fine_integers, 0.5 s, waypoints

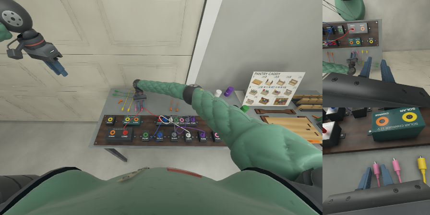R 699 181 16, -64 -10 -76, -15 99 0, 27. L 560 470 497, 0 0 -100, 28 96 0, 27. Base. Head 0 54. Camera 136 9 818, 58 0 -81, 0 -100 1
69867,18051,1562,1877,-24329,688,2743,56001,46965,49683,4455,31069,-46,2652,0,0,0,20,9437

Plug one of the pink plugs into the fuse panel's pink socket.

69885,18055,1494,1872,-24363,705,0,56017,46981,49670,4456,31072,-48,2652,4,-4,2,6,9422
